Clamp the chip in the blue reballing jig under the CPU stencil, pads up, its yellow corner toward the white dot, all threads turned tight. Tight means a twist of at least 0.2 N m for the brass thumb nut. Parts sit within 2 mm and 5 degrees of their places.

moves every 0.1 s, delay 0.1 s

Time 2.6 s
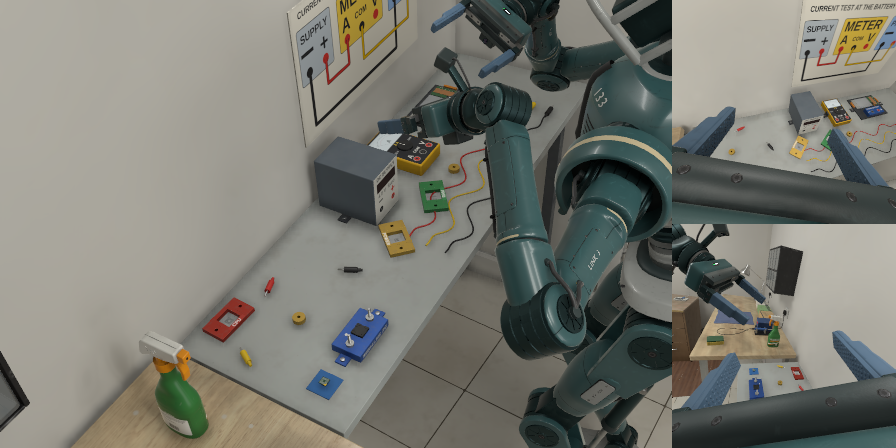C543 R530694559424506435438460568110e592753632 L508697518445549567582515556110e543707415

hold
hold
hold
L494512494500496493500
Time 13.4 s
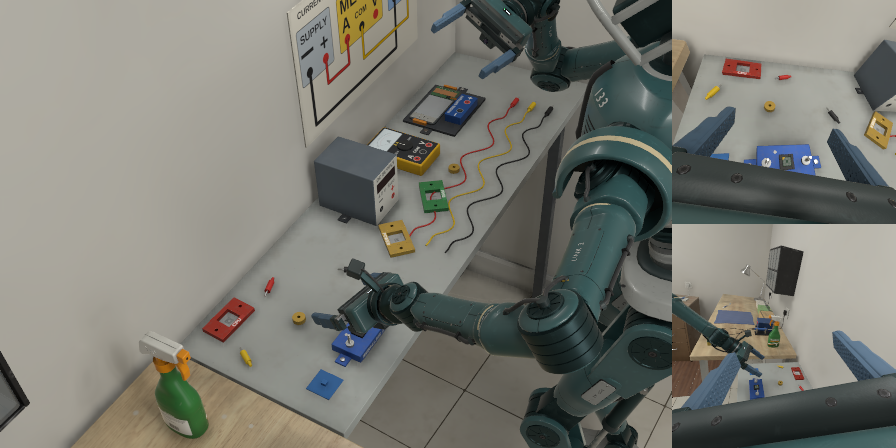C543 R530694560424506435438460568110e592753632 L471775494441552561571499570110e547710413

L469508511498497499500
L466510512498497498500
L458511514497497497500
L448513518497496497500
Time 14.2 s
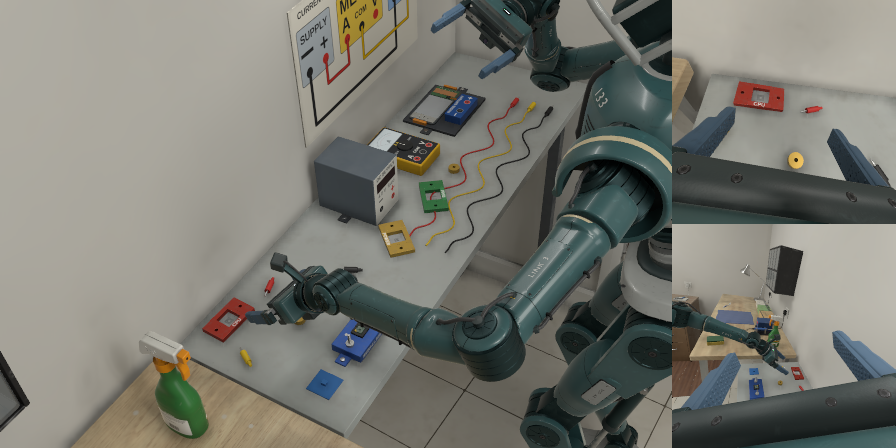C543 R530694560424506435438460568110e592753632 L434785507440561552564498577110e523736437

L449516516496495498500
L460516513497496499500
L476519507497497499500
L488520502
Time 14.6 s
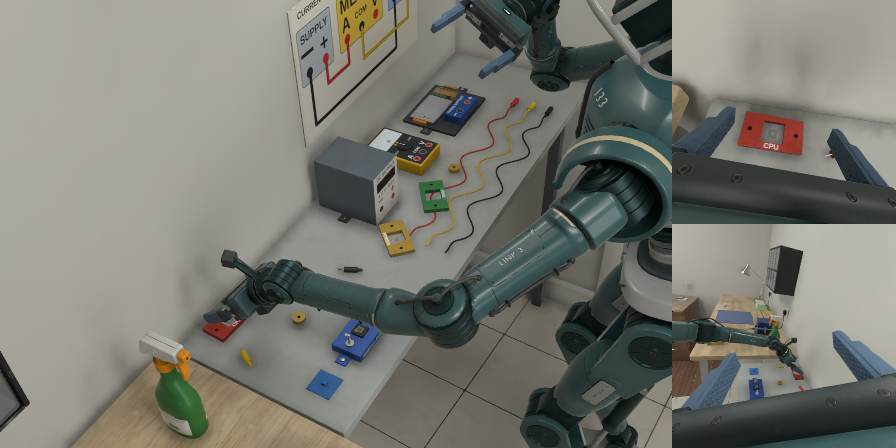C543 R530694560424506435438460568110e592753632 L415792514439565546559499580110e514743458

L495514499
hold
hold
hold
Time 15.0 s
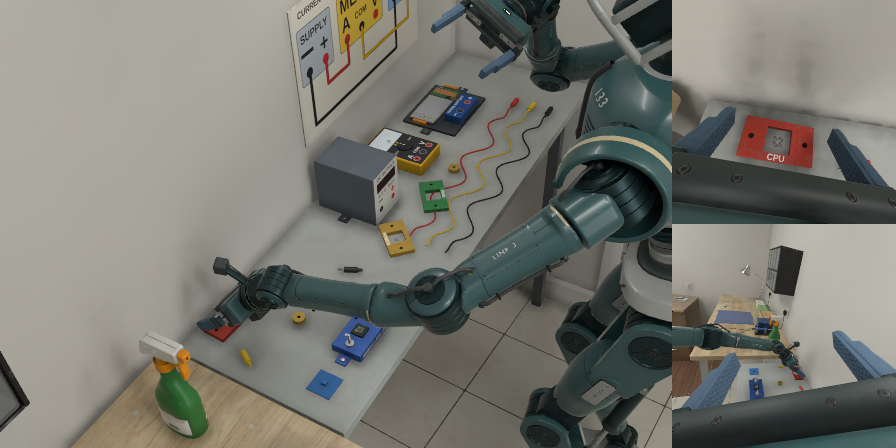C543 R530694560424506435438460568110e592753632 L413797514439566544559500581110e514744460

hold
hold
hold
Le503508502
Le505513504
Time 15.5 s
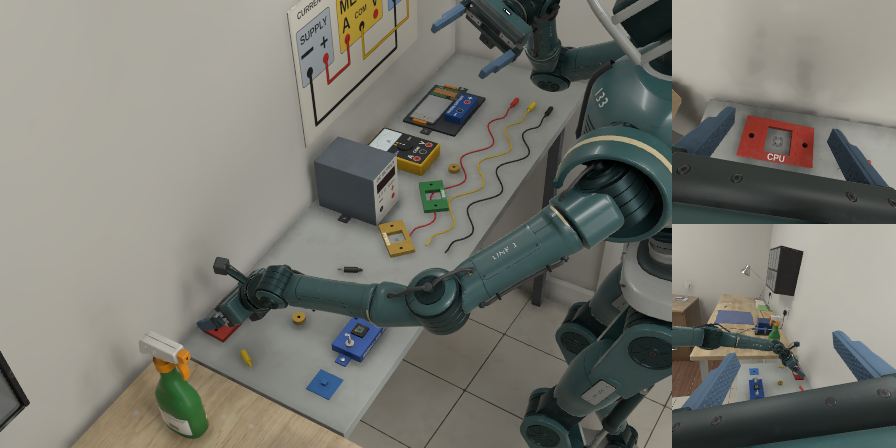C543 R530694560424506435438460568110e592753632 L413797514439566544558500581110e514745461

L500500500e505515505
L499499500e505513506
Le505513508
Le505512508
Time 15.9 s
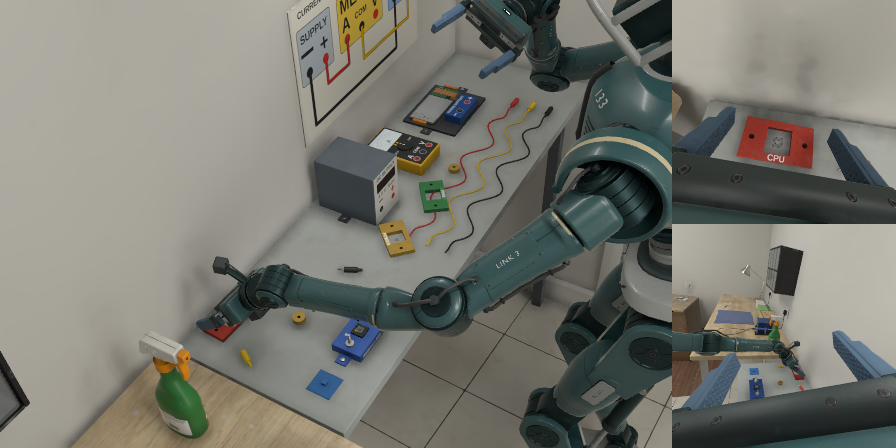C543 R530694560424506435438460568110e591753632 L413797514439566544559500581110e516751463

Le505512508
L499500500500500501500e505512509
Le505510509
L500500500
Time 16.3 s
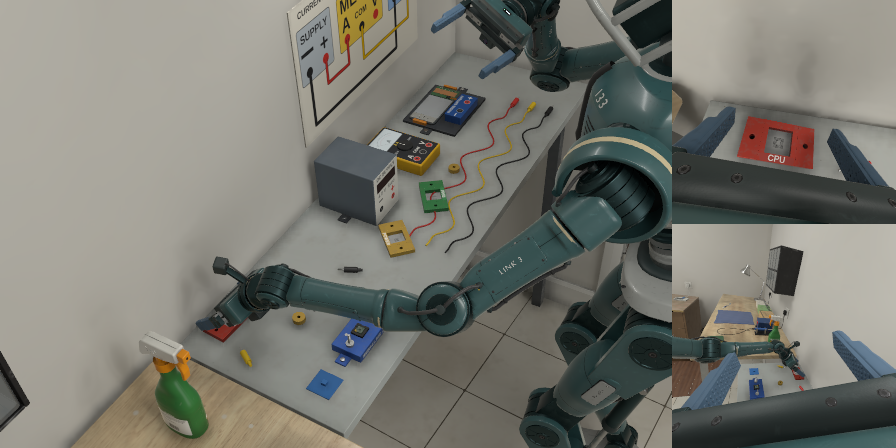C543 R530694560424506435438460568110e591753632 L413797514439565544559500581110e518756467

hold
hold
L500501500
L501509499501499500500
L503517498501498500500
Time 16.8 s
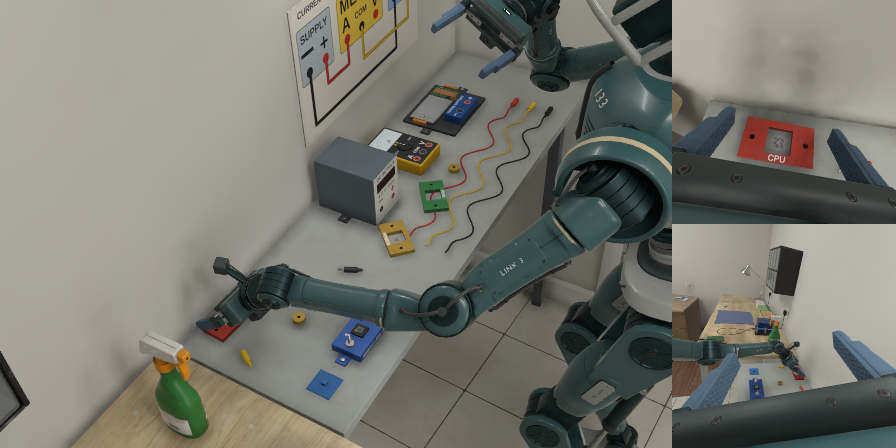C543 R530694560424506435438460568110e591753632 L413797514439565544559500581110e519757467

L503519498
L501516500
L500509500
L500503501
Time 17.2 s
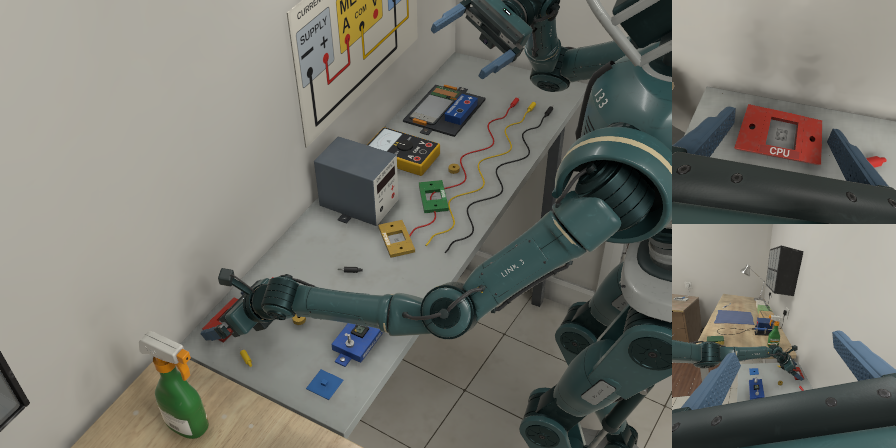C543 R530694560424506435438460568110e591753632 L414805513438565544557499582110e520758469

hold
L500500500500500500476
hold
hold
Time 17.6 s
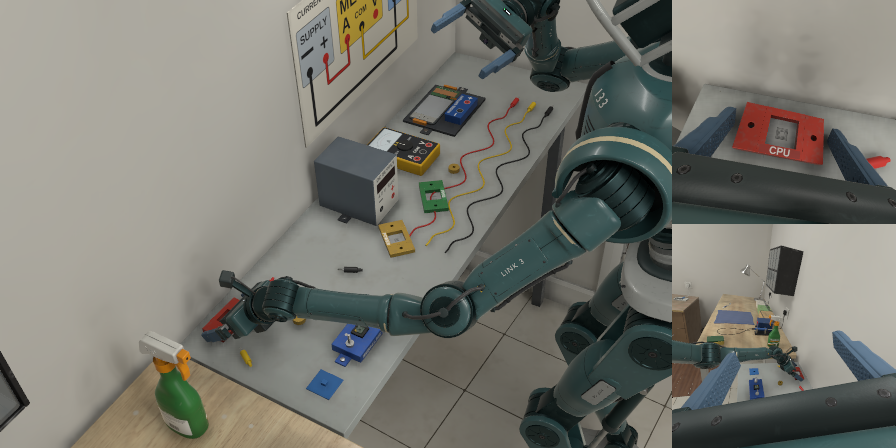C543 R530694560424506435438460568110e591753632 L414805513438565544557499582100e520758469

hold
hold
hold
L501487500
L503474499
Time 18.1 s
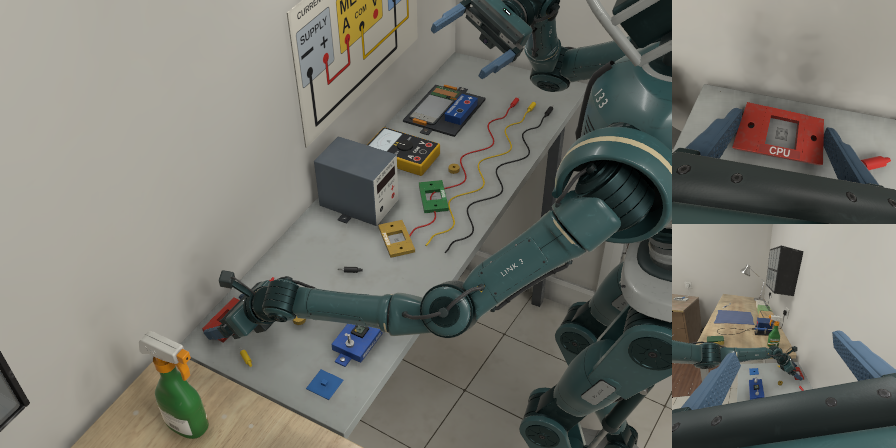C543 R530694560424506435438460568110e591753632 L414805513438565544557499582096e520758468

L514465494e509502473
L530466490
L545475485500499500500
L555487482
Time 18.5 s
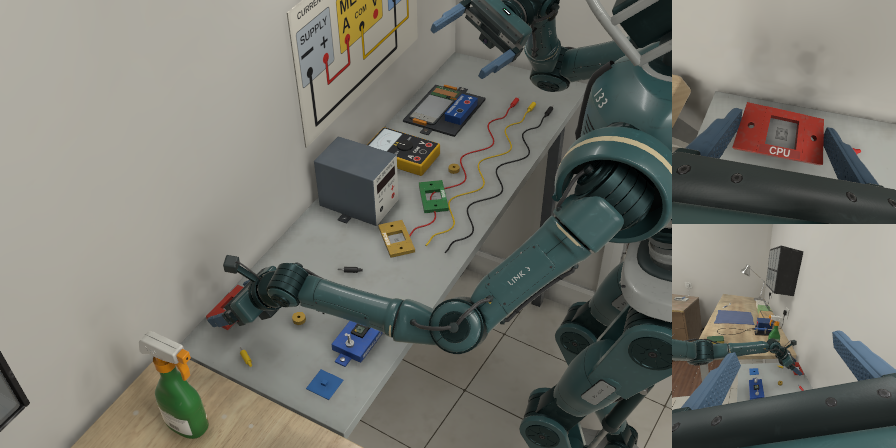C543 R530694560424506435438460568110e591753632 L422791510437565543557500582096e527760452

L559494480
L559494480501500499500
L559493481e538488454
L558493481
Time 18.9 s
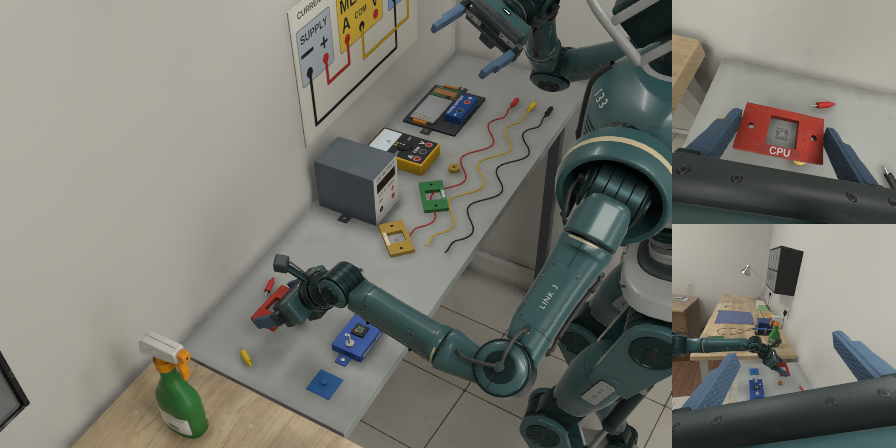C543 R530694560425506435438460568110e592753632 L447787502437565542556500583096e543757431

L557494480500499500500
L556494481
L556493481
L554494481500499499500
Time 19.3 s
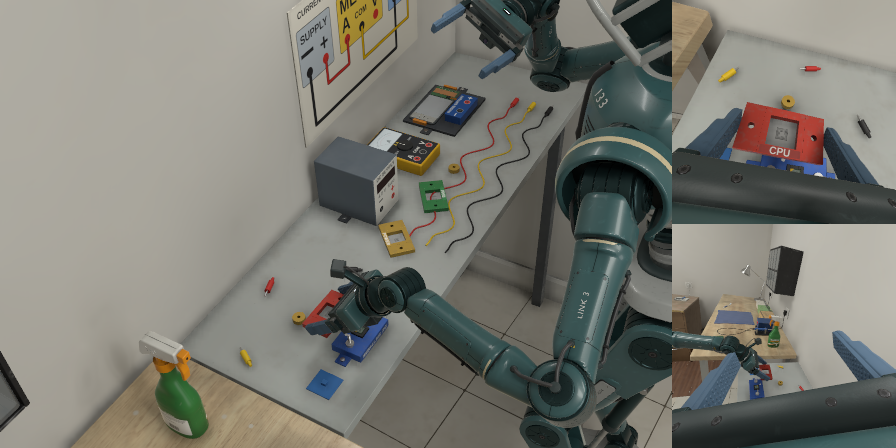C543 R530694560425506435438460568110e592753632 L471785495436565542555500583096e562751417

L545500483
L534508487
L520515492
L509519496
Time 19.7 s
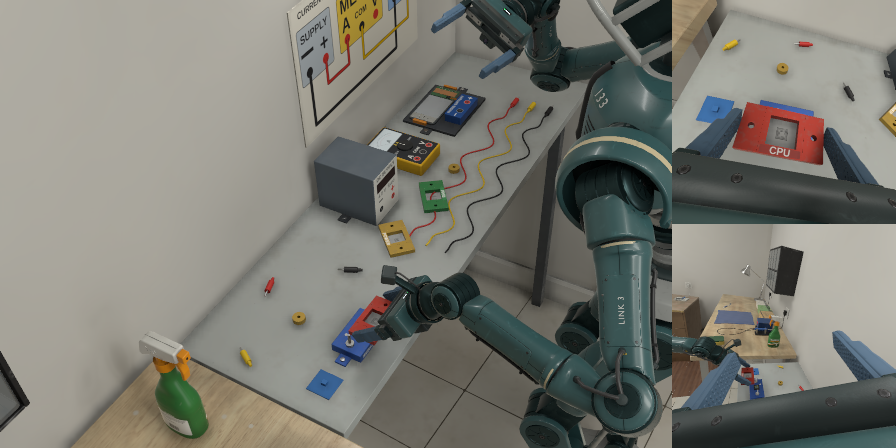C543 R530694560424506435438460568110e592753632 L488786489437565541554499584096e580753415

L502514499
L501506500
hold
hold
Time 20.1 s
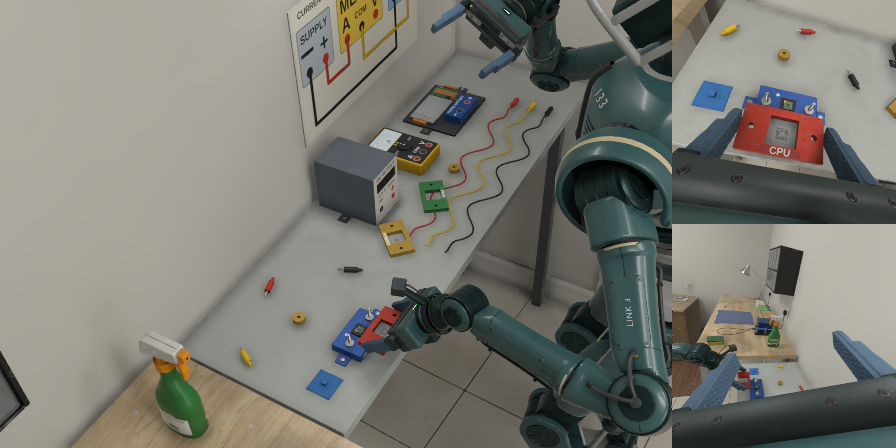C543 R530694560424506435438460568110e591753632 L490791488437566541554499584096e581754416

L490500508
L480501516500499501500
L475502521
L477502520e470511513
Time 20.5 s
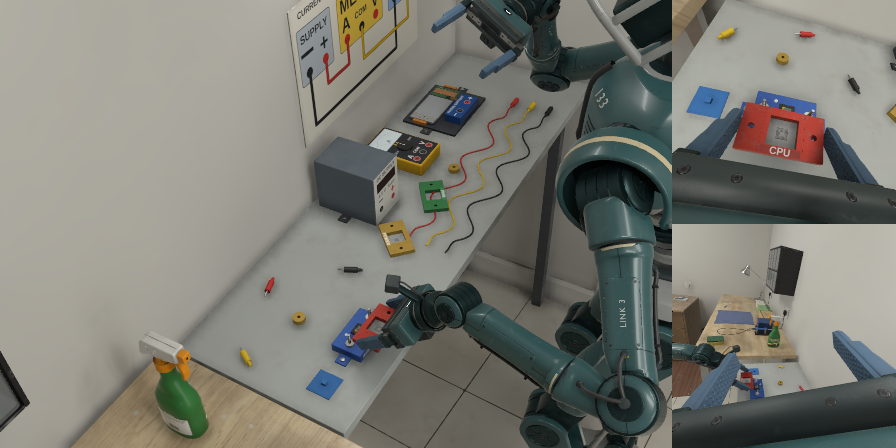C543 R530694560424506435438460568110e591753632 L484791493436565541554500584096e573758419

L483502515e478507510
L491503508e489504506
L497505503e497503503
L500505501e501502502
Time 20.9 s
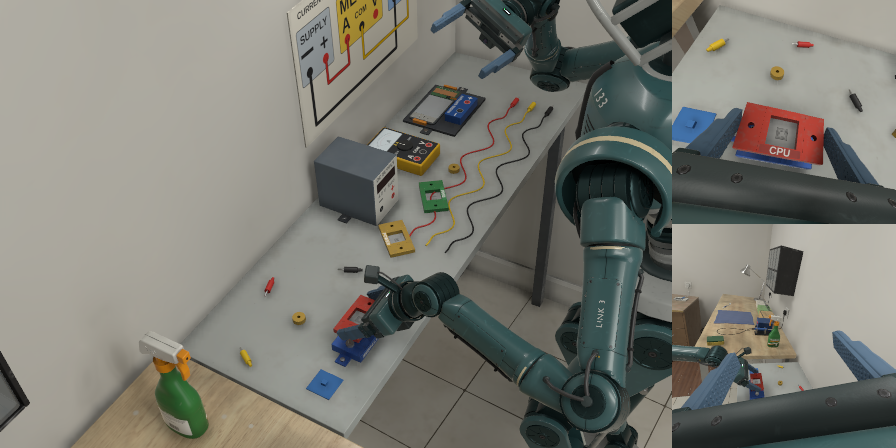C543 R530694560424506435438460568110e592753632 L478793498436565541554500584096e567761422

L500505500e502502502
L500505500e502502501
Le501502500
L500501500
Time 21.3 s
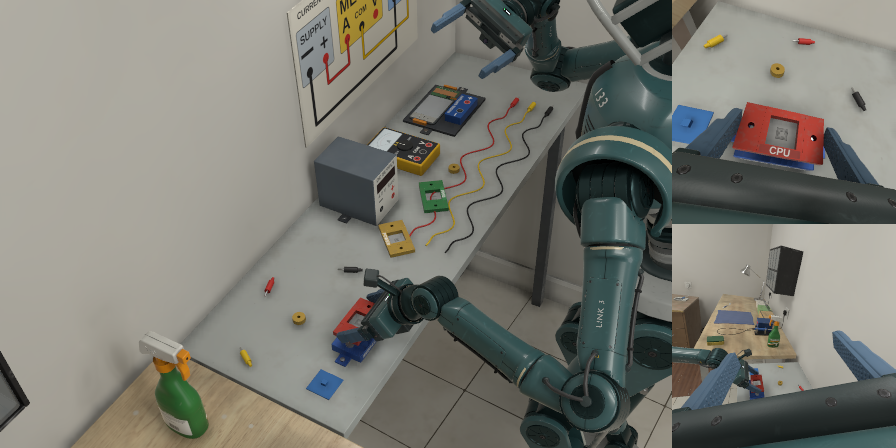C543 R530694560424506435438460568110e592753632 L478795498436565541554500584096e567761423

hold
hold
L501505500
L501510500
L500511500
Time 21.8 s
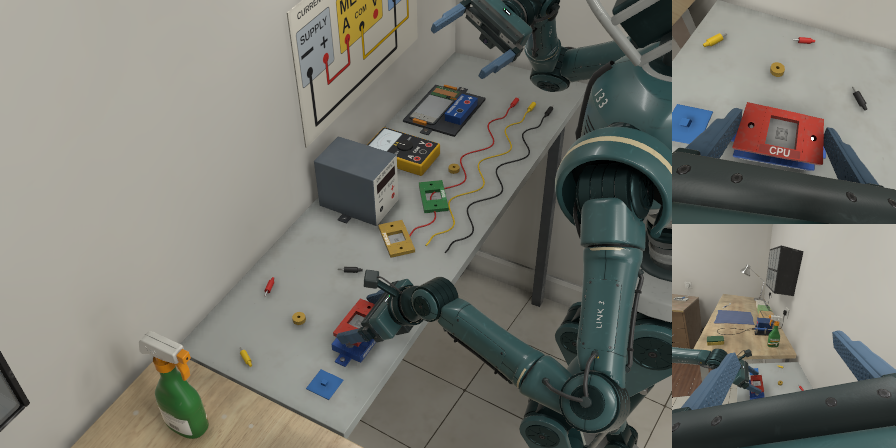C543 R530694560424506435438460568110e591753632 L478796498436565541553500585096e568763424

L500509500
L500505500
hold
hold
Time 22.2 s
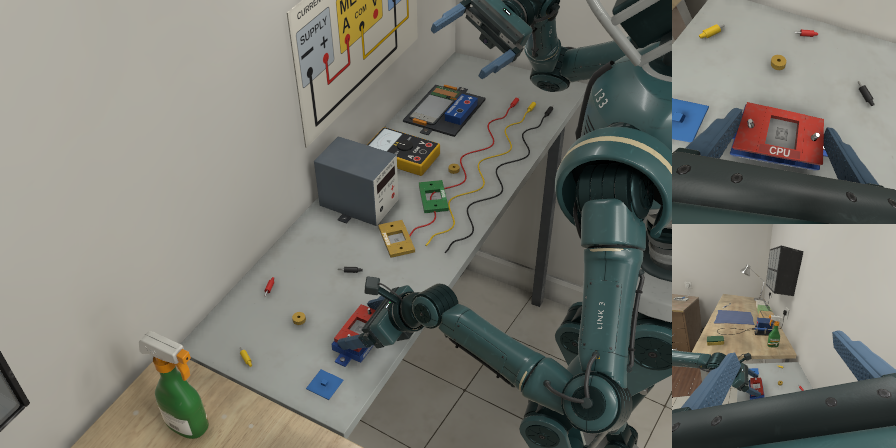C543 R530694560424506435438460568110e591753632 L478799498436565541554500584096e568763424

L500501499500500500515
L500500499
L500490500
L497479502500499500500e491493497
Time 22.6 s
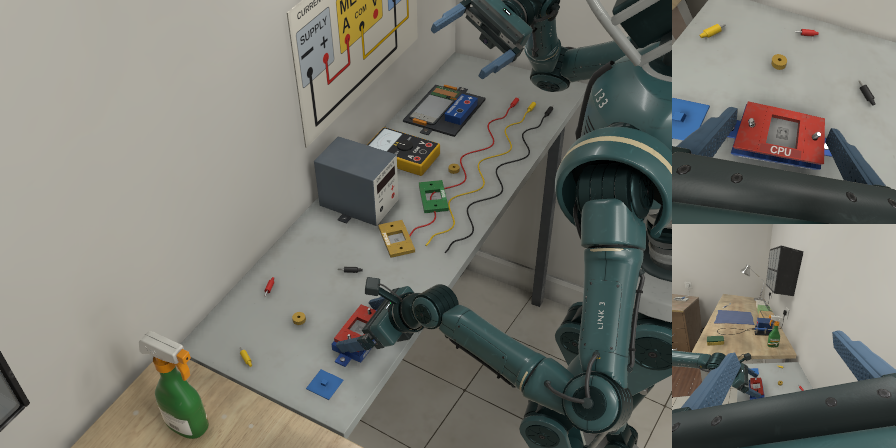C543 R530694560424506435438460568110e591753632 L478798498436565541554500584110e568763424

L483480507499496498500e475498506
L467487514498493496483
L455495519498491495500
L451500520498490495461
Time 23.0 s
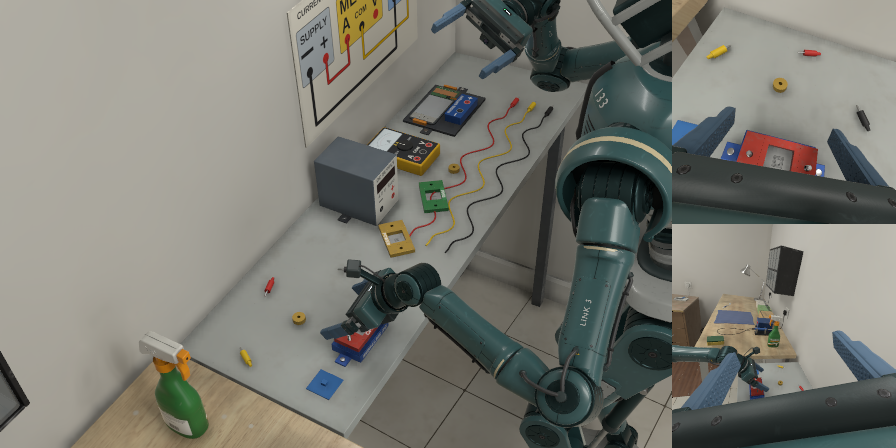C543 R530694560424506435438460568110e591753632 L466792503436569534546500589102e554765431

L454502519498491496500
L462504517498492497460
L474508512498494498467
L485511508
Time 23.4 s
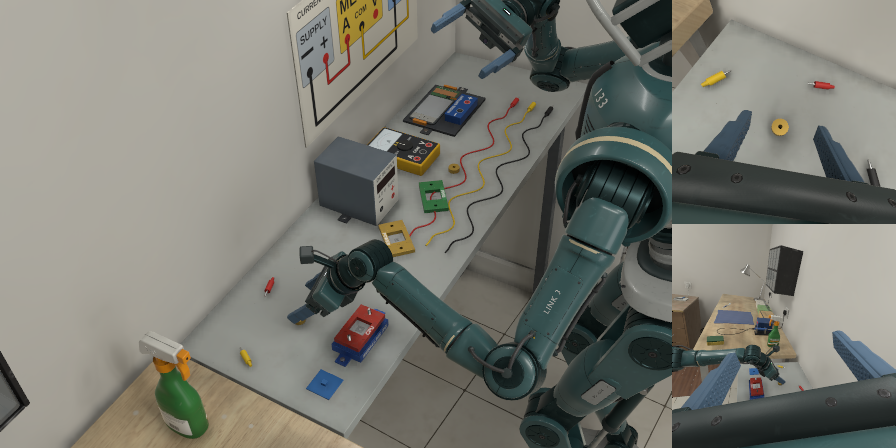C543 R530694560424506435438460568110e591753632 L450794509436573524535500594066e540769447

L494509503500499500500
hold
L500500500
hold
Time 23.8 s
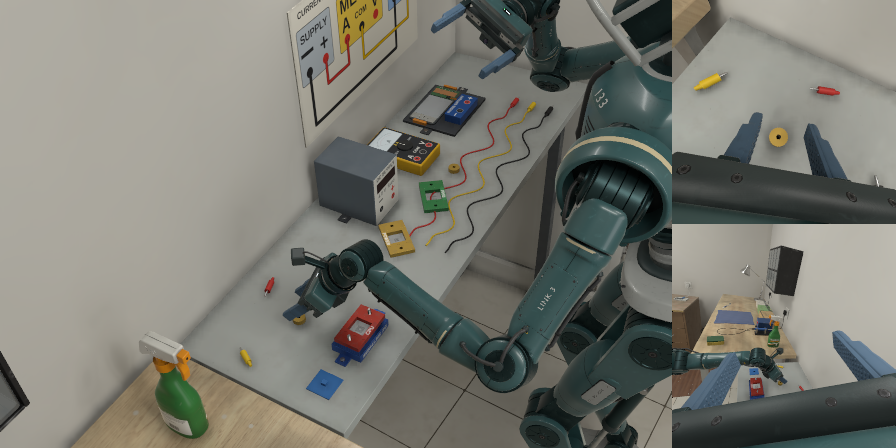C543 R530694560424506435438460568110e591753632 L448796510436573523534500594051e540770449

L500501500
L501510499
L501520499500500500485
L501522499
L501518500
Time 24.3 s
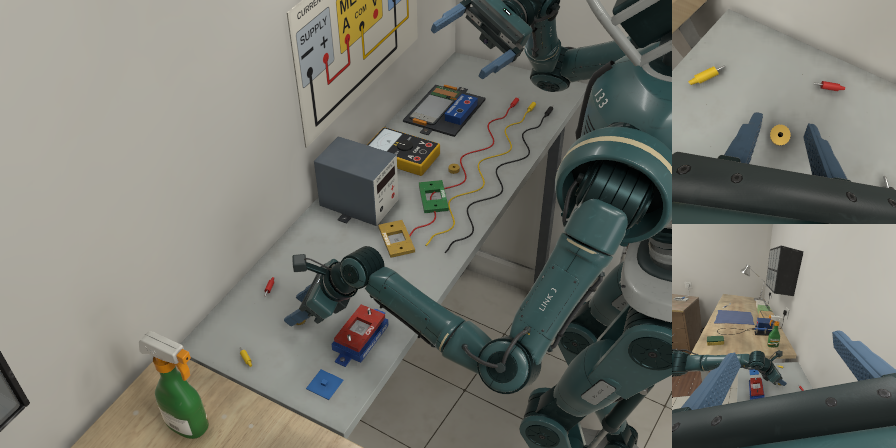C543 R530694560424506435438460568110e591753632 L448802510436573523534500594041e542771450

L501510500
L500504500
hold
L500500500500500500482
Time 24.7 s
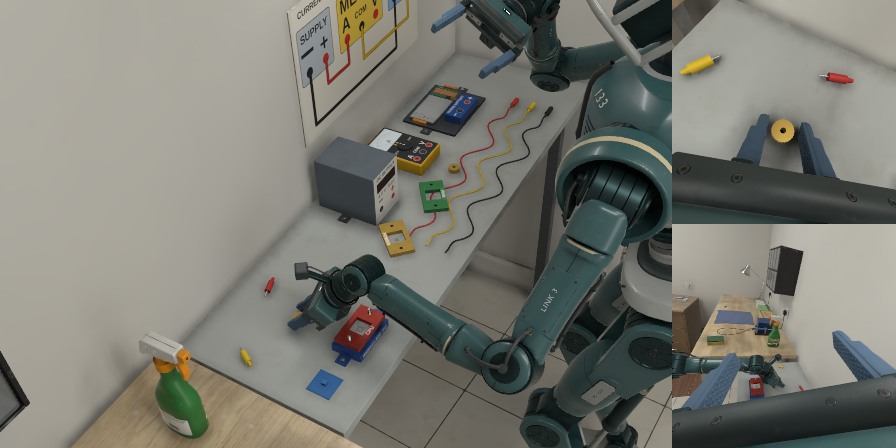C543 R530694560424506435438460568110e591753632 L448805510436573523534500594036e542772450

hold
hold
hold
hold
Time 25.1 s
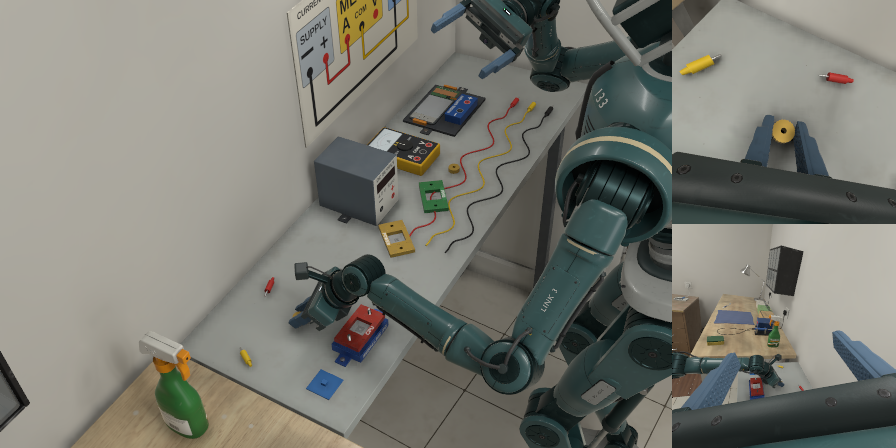C543 R530694560424506435438460568110e591753632 L449805510436573523534500594025e542772450

L500499500500500500492
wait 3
L500486499
L503473496500499500500
L516471482500497500500
L531477468500495500500
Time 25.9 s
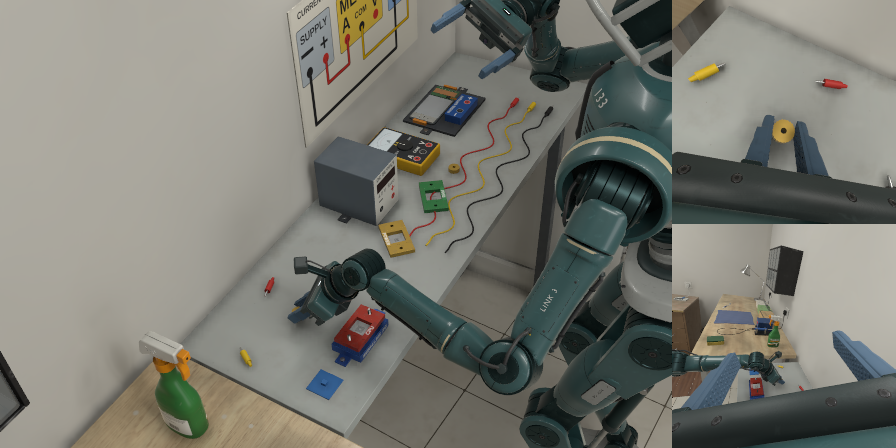C543 R530694560424506435438460568110e591753632 L450798509435573523533500594025e543770446

L537481461500494500500
L536486462500494499500
L528496471500496499500
L518504481500497500500
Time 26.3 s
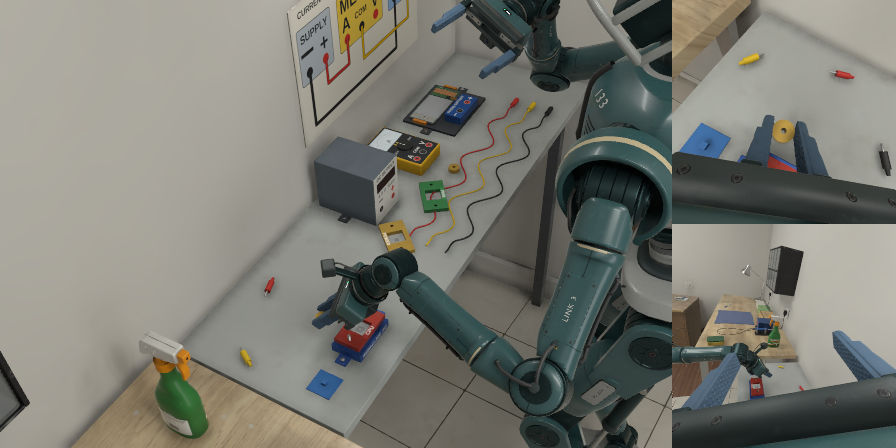C543 R530694560424506435438460568110e591753632 L465790493434573518526500597025e555765431

L508505491
hold
hold
L505501500
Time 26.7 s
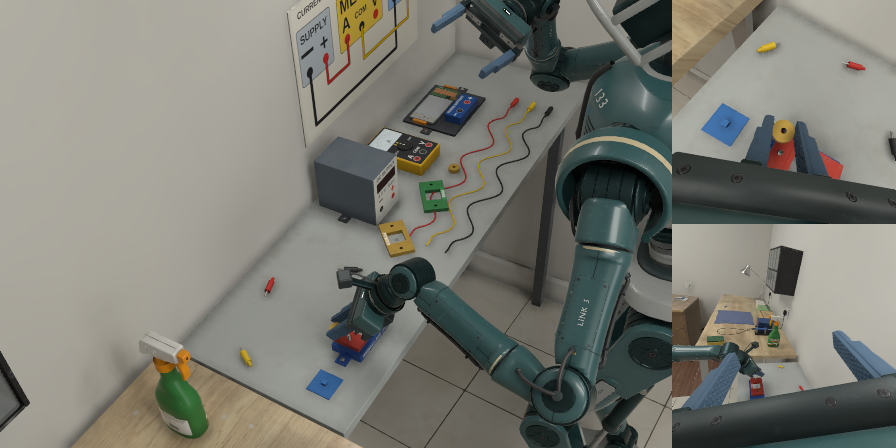C543 R530694560424506435438460568110e591753632 L468792490433573516524500597025e558765429

L511501499
L512501499501500499500
L510502499
L507503500
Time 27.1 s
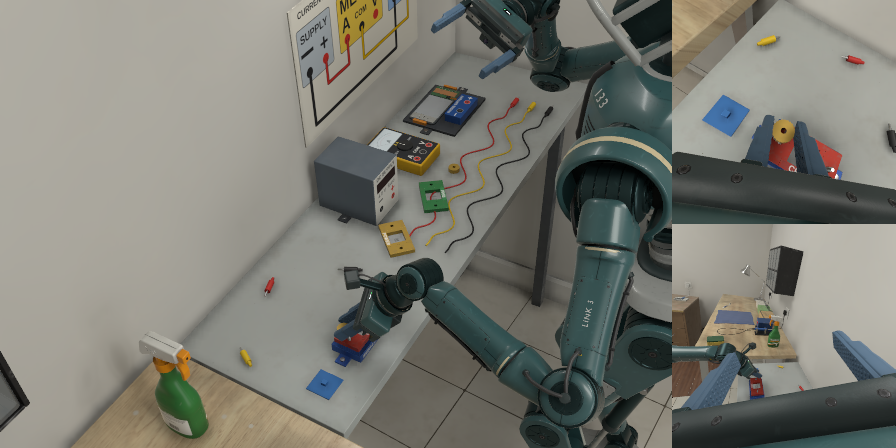C543 R530694560424506435438460568110e591753632 L472792490434573517524499597025e561765428

L504504500
L501505500
L500506500
L500506500
